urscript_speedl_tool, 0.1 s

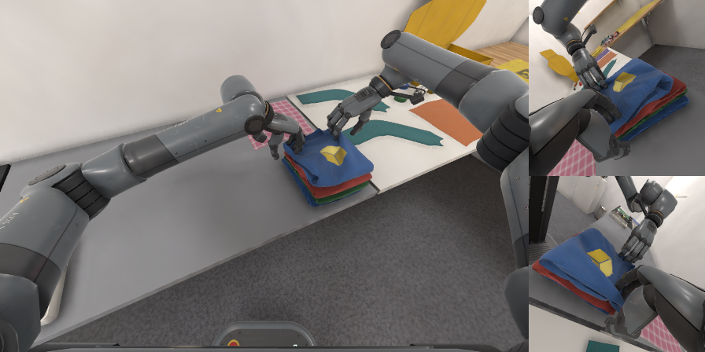R 253 421 530, -6 100 4, -97 -5 -25, 45, tips 17 17 123, 27 82 125, 6 76 124, -15 76 121. L 61 422 445, 6 100 3, -91 6 -41, 46, tips 17 -18 124, 26 -77 125, 6 -82 126, -15 -76 121. Base. Head 0 50. Camera 1292, 0 77 64, 100 0 0

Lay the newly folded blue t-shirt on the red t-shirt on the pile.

speedl(in_tool([-0.003, -0.018, -0.016, -0.01, -0.03, 0.15]), a=5) # right
rq_move(172) # right
set_thumb([0.000, 0.000, 0.000]) # right
set_index([0.002, -0.011, 0.002]) # right
set_middle([0.000, 0.000, 0.000]) # right
set_ring([0.000, 0.000, 0.000]) # right
speedl(in_tool([0.005, 0.033, -0.019, 0.00, 0.00, 0.00]), a=5) # left
rq_move(171) # left
set_thumb([0.000, 0.000, 0.000]) # left
set_index([0.000, 0.000, 0.000]) # left
set_middle([0.000, 0.000, 0.000]) # left
set_ring([0.000, 0.000, 0.000]) # left
set_base([0.000, 0.000, 0.00])
set_head([0.00, 0.00])
